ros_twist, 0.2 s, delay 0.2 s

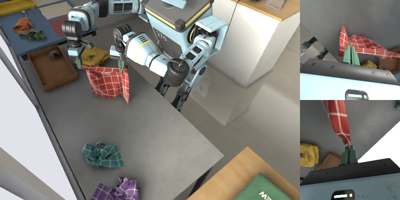R 645 -96 257, 11 7 -99, 62 77 13, 2. L 477 58 259, 11 -7 -99, 75 -65 13, 2. Base. Camera 845 805 954, -39 -52 -76, -80 60 0

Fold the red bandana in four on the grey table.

right_twist: {linear: {x: -0.015, y: 0.097, z: 0.092}, angular: {x: 0.08, y: -0.15, z: 0.19}}
right_gripper: {position: 0.003}
left_twist: {linear: {x: -0.039, y: 0.061, z: 0.096}, angular: {x: -0.11, y: -0.09, z: 0.24}}
left_gripper: {position: 0.003}
cmd_vel: {linear: {x: 0.000, y: 0.000}, angular: {z: 0.00}}
